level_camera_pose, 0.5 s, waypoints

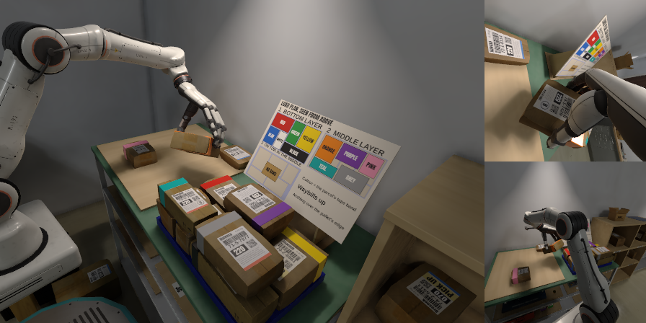R -127 430 861, -11 90 -43, 97 1 -23, 131, tips 21 -11 176, 30 141 178, 6 141 178, -18 141 173, -39 147 146. Base. Camera 625, 4 51 86, 100 -8 0
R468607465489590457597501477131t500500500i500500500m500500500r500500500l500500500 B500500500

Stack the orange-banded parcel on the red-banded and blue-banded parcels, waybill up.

R476602450490598482588500452116t499524504i500486502m500493500r500496500
